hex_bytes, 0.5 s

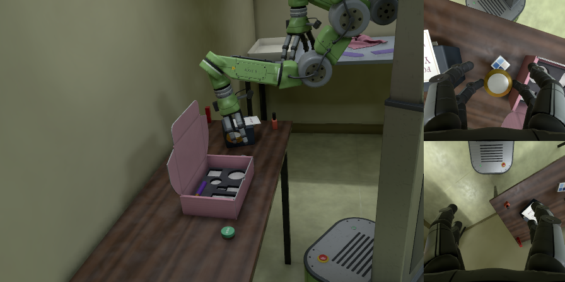R 285 385 1428, 0 100 0, -73 0 -68, 126, tips 18 -74 147, 18 74 147, -18 74 147, -18 -74 147. L 27 561 1197, 23 97 3, -2 4 -100, 96, tips 19 67 147, 18 -45 147, -18 -26 147, -18 41 147. Base. Camera 673, -5 44 90, 99 12 0

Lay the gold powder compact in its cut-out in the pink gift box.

7FD80580180080080000080080080080080080080080080080080080078EC2F7CB8F88D03C23F1800800800800800800800800800800800800800800800
